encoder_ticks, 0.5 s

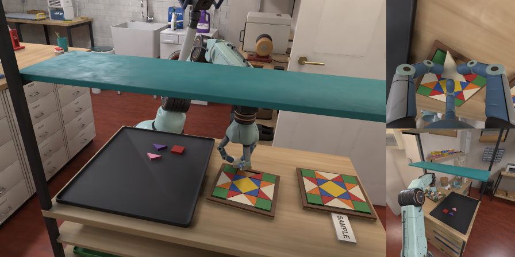R joints 62 27 65 12 82 -56, 309 -488 48, 0 1 -100, 99 -13 0, 28, tips 0 -23 133, 19 10 132, -19 10 132. Torso joints 50. Base. Camera 304 -1233 547, -16 87 -47, 98 21 4
2758,2359,2786,2190,2979,1406,28,0,-23,133,19,10,132,-19,10,132,50,0,0,2048

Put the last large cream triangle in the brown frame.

2721,2395,2737,2187,2983,1139,13,0,-19,129,13,7,128,-11,7,128,50,0,0,2048
